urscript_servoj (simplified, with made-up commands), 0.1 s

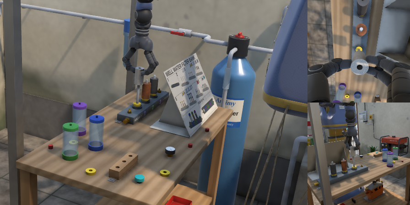R joints 96 45 -114 93 -70 3 -43, 801 -354 204, 0 0 -100, -100 -2 0, 30, tips 0 -27 158, 15 26 160, -15 25 160. Torso joints 879. Base. Camera -21 1427 798, 36 -87 -35, -91 -41 8
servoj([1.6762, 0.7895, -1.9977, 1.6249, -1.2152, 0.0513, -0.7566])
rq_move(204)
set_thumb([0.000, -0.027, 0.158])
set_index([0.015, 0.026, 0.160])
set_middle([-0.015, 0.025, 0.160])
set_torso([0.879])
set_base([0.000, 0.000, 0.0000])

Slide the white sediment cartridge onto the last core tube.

servoj([1.6698, 0.7880, -1.9984, 1.6217, -1.2099, 0.0474, -0.7574])
rq_move(229)
set_thumb([0.000, -0.020, 0.156])
set_index([0.015, 0.018, 0.157])
set_middle([-0.015, 0.018, 0.158])
set_base([0.000, 0.000, -0.0001])
